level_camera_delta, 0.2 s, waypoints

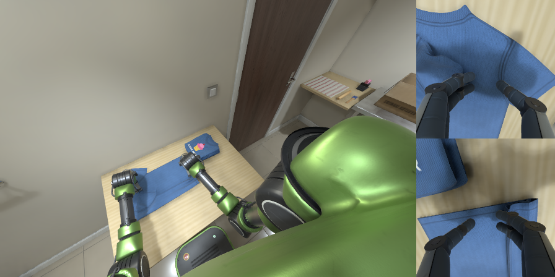R -127 838 409, 0 100 0, 47 0 -88, 36, tips 0 -27 146, 12 26 147, -12 26 147. L -430 838 309, 0 100 0, -58 0 81, 37, tips 0 27 146, 12 -27 147, -12 -27 147. Base. Camera 1737, 0 78 63, 100 0 0

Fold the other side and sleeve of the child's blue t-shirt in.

R492483512500500500499t500500500m500500500 L491483512500500500499t500499500i500500500m500500500 B500500500
